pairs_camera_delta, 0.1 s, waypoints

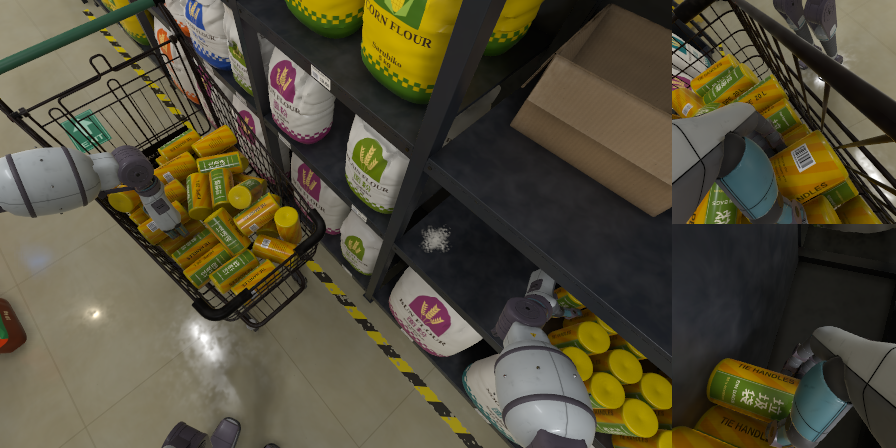R 605 184 894, 91 28 31, 11 -88 47, 62, tips 21 16 153, 29 97 154, 5 98 155. L -523 -9 1077, -32 15 94, -62 -78 -9, 69, tips 21 -11 153, 30 -101 155, 6 -100 154. Base. Camera 1675, 2 -46 -89

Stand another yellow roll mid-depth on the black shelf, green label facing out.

R: position x=-1 y=-1 z=+0 grip=+20 thumb thumb_x=+1 thumb_y=-10 thumb_z=+0 index index_x=+0 index_y=+12 index_z=+0 middle middle_x=+1 middle_y=+12 middle_z=-1 | L: position x=+0 y=+0 z=+0 rotation rx=-0.1 ry=+0.1 rz=+0.0 grip=-15 thumb thumb_x=+1 thumb_y=-10 thumb_z=+0 index index_x=+0 index_y=+5 index_z=-1 middle middle_x=+0 middle_y=+2 middle_z=-1 | base forward=+0 left=+0 turn_left=+0.0
